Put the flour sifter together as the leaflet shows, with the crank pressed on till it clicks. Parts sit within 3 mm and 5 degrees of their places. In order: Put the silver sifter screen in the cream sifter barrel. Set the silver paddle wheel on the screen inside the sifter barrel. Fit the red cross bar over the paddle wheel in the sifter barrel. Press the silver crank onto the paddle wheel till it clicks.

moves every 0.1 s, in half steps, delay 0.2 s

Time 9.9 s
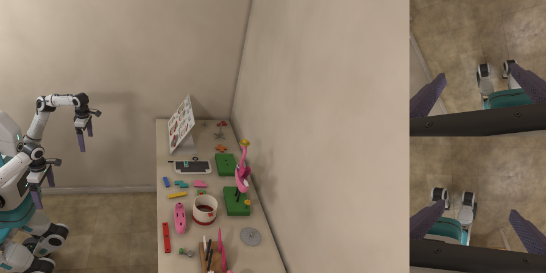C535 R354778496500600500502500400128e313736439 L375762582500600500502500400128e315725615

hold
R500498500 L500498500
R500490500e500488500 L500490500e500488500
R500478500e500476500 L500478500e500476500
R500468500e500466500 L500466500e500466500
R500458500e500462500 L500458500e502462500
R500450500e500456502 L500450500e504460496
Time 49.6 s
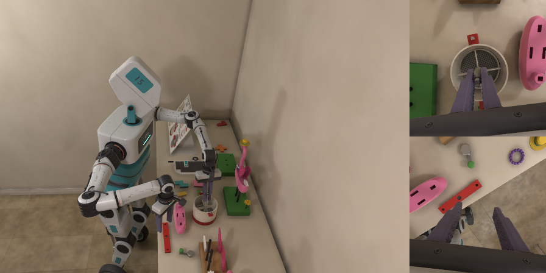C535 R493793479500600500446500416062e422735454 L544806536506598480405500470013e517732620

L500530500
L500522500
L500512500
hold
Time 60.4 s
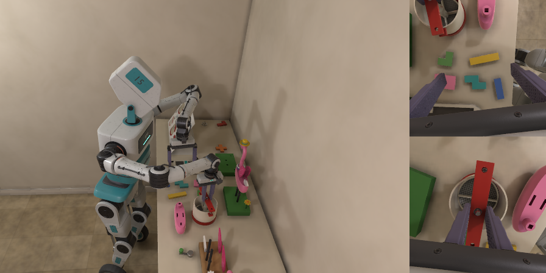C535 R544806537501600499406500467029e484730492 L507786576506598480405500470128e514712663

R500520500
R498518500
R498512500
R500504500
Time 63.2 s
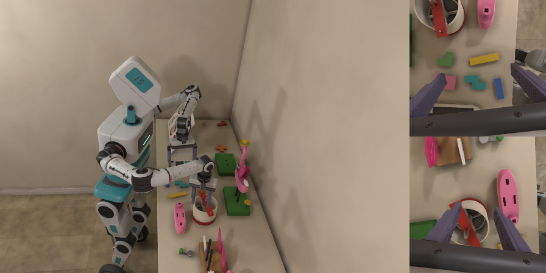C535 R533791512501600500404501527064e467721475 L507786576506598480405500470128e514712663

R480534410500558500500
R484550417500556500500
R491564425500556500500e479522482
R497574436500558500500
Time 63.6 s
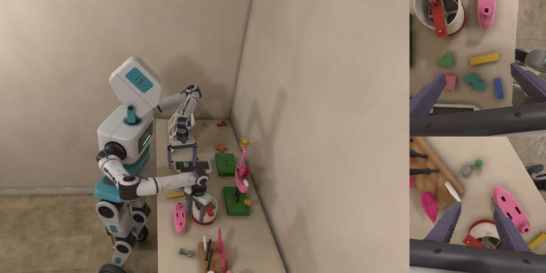C535 R527794492500600500425500566064e457724466 L507786576506598480405500470128e514712663

R502578448500554500500
R505576458498546500500
R506558470498530500500
R503540482500512500500
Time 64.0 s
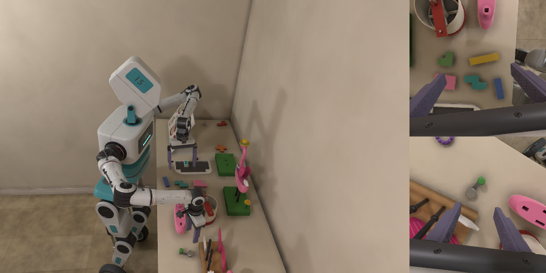C535 R526810477500600501459499591064e453730463 L507786576506598480405500470128e514712663

R501520492
hold
hold
hold
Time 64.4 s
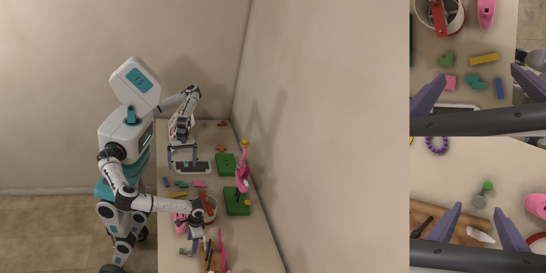C535 R527819473500600501472499596064e455734463 L507786576506598480405500470128e514712663

hold
hold
R500516500500502500486
R500536502
R500554502498500500500
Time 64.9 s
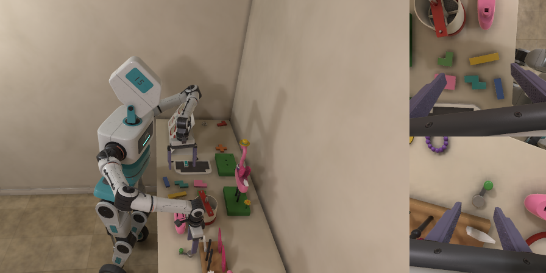C535 R527819473500600500472500596064e455734463 L507786576506598480405500470128e514712663

R500560500
R500552500
R500540500500502498500
R500530500
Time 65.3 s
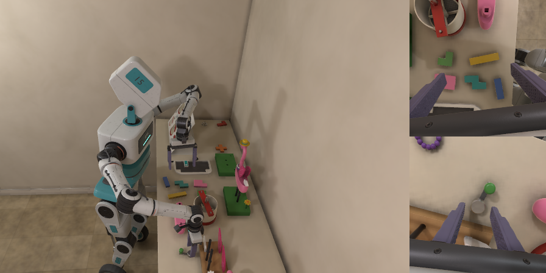C535 R527831473500600500472500596050e456738463 L507786576506598480405500470128e514712663

R500522500
R500512502
hold
R500500500
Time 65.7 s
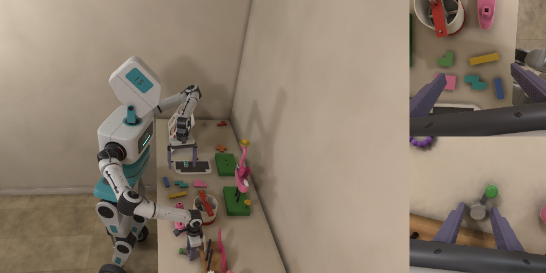C535 R527837473500600500473500596050e457741464 L507786576506598480405500470128e514712663

R500500500500500500460e502490502
R500500500500500500460e504492502
R500500500500500500460
hold
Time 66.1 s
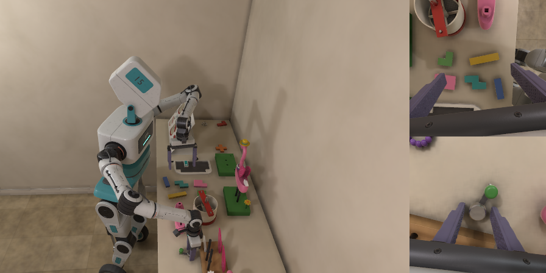C535 R527837473501600500473501596050e458741464 L507786576506598480405500470128e514712663

R500500500500500500468
hold
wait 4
R500474500
R500446500500496500500
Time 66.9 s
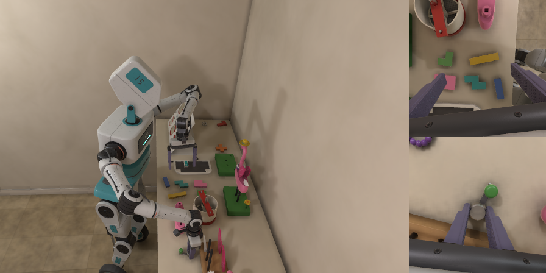C535 R527837473500600500473501596031e458741464 L507786576506598480405500470128e514712663

R500420500500474500500
R500402500500450502500
R500392500500440502500
R500392502500438502500
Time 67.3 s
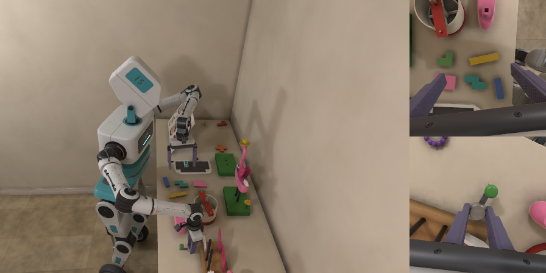C535 R527824473501600499460501592031e455737463 L507786576506598480405500470128e514712663

R501396508500438502500
R505402518500440500500e501460510
R509422537500444500500
R514444557500448502500
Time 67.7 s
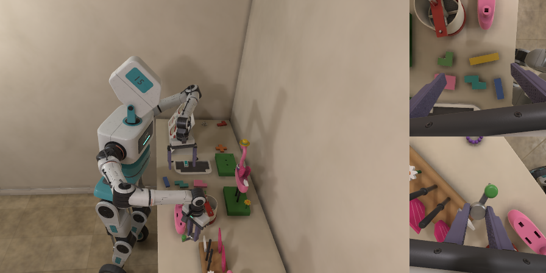C535 R527801474501600500423501564031e453730463 L507786576506598480405500470128e514712663

R520470578500446502500
R527488594500440500500
R527498604500438500500
R528500606500438500500
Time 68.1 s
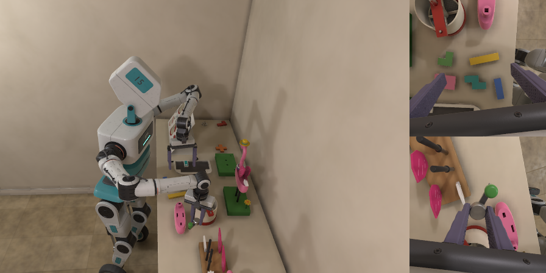C535 R531790488500600500404500527031e457724467 L507786576506598480405500470128e514712663

R528500606502438500500
R529502604502438500500e554494552
R529500604500438500500e550492556
R527500602500438498500e550498558
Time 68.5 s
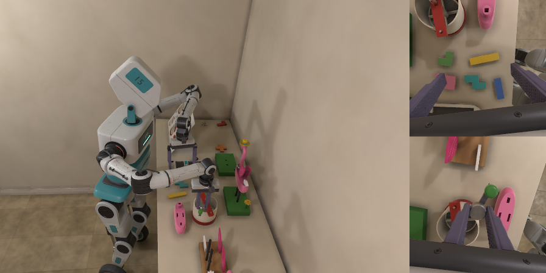C535 R537790511500600500402500480031e469723476 L507786576506598480405500470128e514712663

R524510590500448500500e542506553
R519520572500462500500
R513528545502480500500
R506532523502492498500
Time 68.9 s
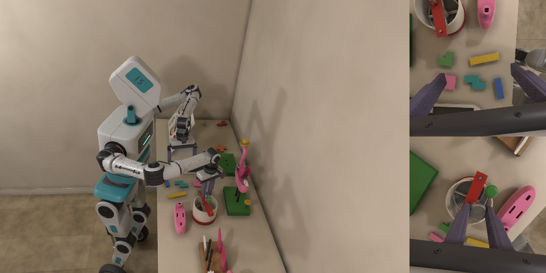C535 R542792532500600499419499442031e480722488 L507786576506598480405500470128e514712663

R503520508
R500508502
hold
hold
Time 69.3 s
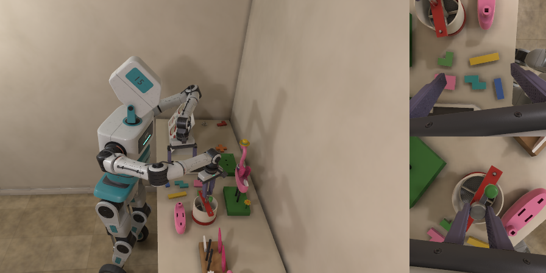C535 R544797537500600500423500436031e483725492 L507786576506598480405500470128e514712663

R500508498500504502500
R500518500498506502500
R500522500498506500500
R500520500
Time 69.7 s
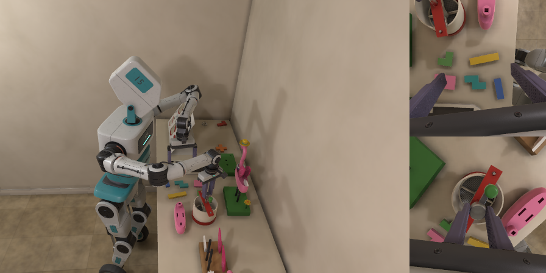C535 R544798537500600500422500438031e483726492 L507786576506598480405500470128e514712663

R500518498
R500520498
R502522498
R500526498
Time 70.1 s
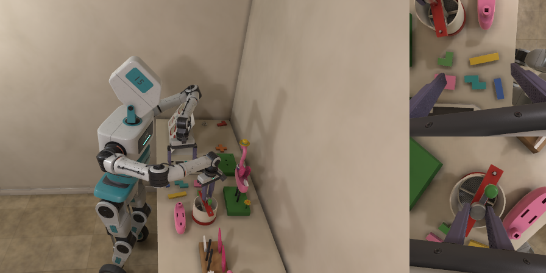C535 R544803537500600499420500439031e484728492 L507786576506598480405500470128e514712663

R502534498
R502542498
R502542498
hold
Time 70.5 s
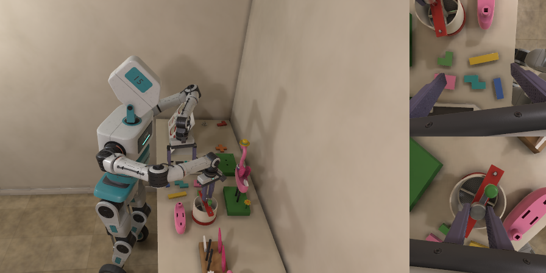C535 R544803537501600499420500439031e484728492 L506785576507598480405500470128e514712663

hold
R500524498
R500508498
R498496500
R498486500
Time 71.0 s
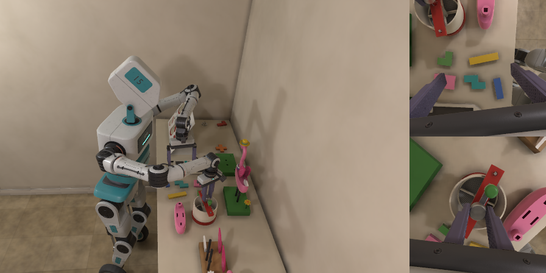C535 R544804537501600499420500440031e484729492 L506786576507598480405500470128e514712663

R498484502
hold
R500496500
hold
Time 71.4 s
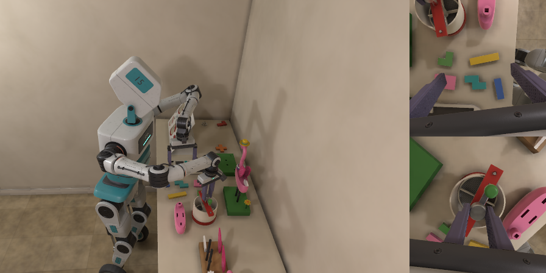C535 R544802537500600499420500439031e484728492 L507786576506598480405500470128e514712663

hold
hold
R500508500
R500516500500500500519
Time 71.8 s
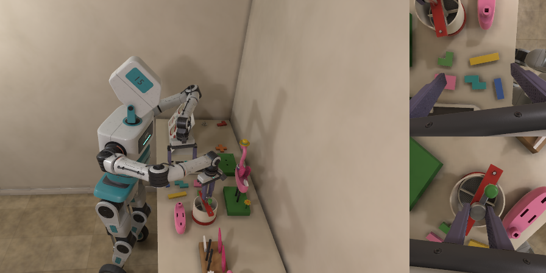C535 R544801537500600499420500439031e484728492 L507786576506598480405500470128e514712663

hold
R500504500
hold
hold
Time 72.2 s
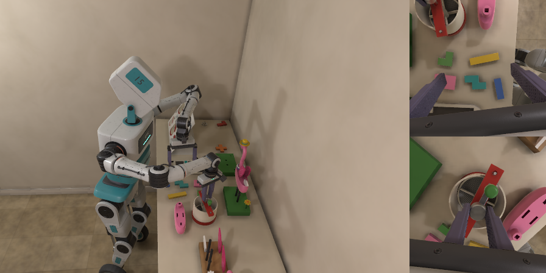C535 R544803537500600499420500439031e484729492 L507786576506598480405500470128e514712663

hold
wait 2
R500476500
R500448500500500500540
R500422500500500500540e491458507
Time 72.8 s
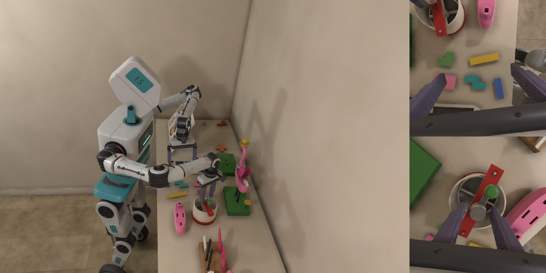C535 R543803537500600499420499439050e484729492 L507786576506598480405500470128e514712663

R500406500500500500540
R500400500500500500540
R500408500500500500540
R500428502500500502538
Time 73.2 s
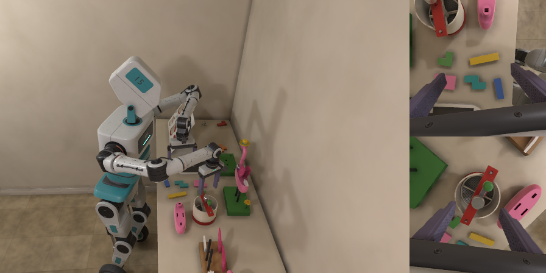C535 R544785537500600500420500439090e482721493 L507786576506598480405500470128e514712663

R500452502
R500476500
hold
hold
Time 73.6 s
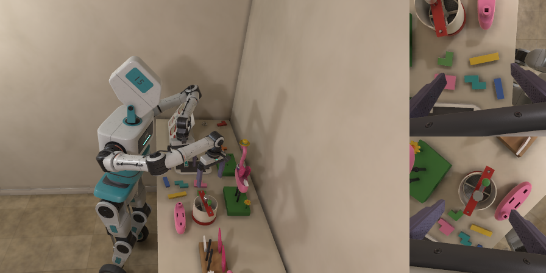C535 R544771537500600500420499439128e481715497 L507786576506598480405500470128e514712663

hold
hold
hold
hold
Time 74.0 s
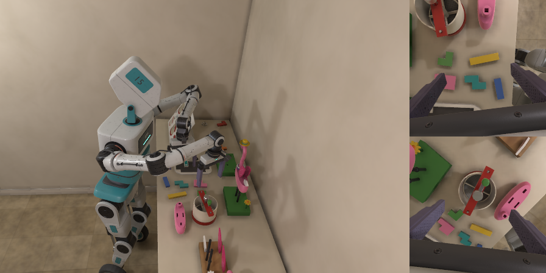C535 R544771537499600499420499439128e481714497 L507786576506598480405500470128e514712663

hold
hold
hold
hold
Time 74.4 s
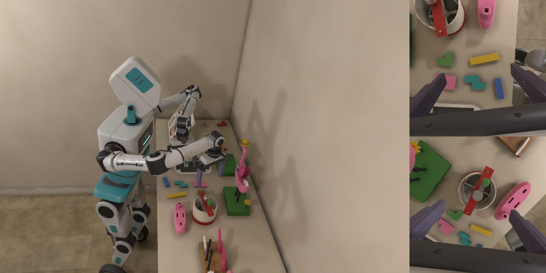C535 R544771537499600499420499439128e481714497 L507786576506598480405500470128e514712663

done
